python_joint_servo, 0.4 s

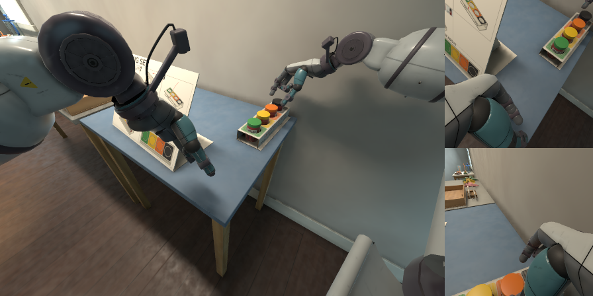R joints 124 110 -82 113 100 -48 36, 572 -620 129, 23 47 -85, 90 -43 1, 44, tips 22 13 153, 21 102 155, 8 54 93. L joints 126 21 -76 121 -82 80 -86, 449 -181 140, -66 -21 -72, -74 32 59, 4, tips 21 -41 153, 24 -76 155, 9 -55 93. Torso joints 272. Base. Head -40 42. Camera 244 -54 407, 57 -48 -67, -64 -77 0
right.servo_j([2.166, 1.926, -1.439, 1.964, 1.740, -0.831, 0.624])
right.gripper.move(0.044)
right.move_thumb(0.022, 0.013, 0.153)
right.move_index(0.021, 0.102, 0.155)
right.move_middle(0.008, 0.054, 0.093)
left.servo_j([2.201, 0.369, -1.327, 2.120, -1.435, 1.403, -1.498])
left.gripper.move(0.004)
left.move_thumb(0.021, -0.041, 0.153)
left.move_index(0.024, -0.076, 0.155)
left.move_middle(0.009, -0.055, 0.093)
torso.move(0.272)
base.move(0.000, 0.000, 0.000)
head.move(-0.699, 0.734)

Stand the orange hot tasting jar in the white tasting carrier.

right.servo_j([2.221, 1.956, -1.330, 2.011, 1.762, -0.980, 0.675])
right.gripper.move(0.045)
left.gripper.move(0.005)
left.move_thumb(0.021, -0.041, 0.154)
left.move_middle(0.009, -0.055, 0.092)
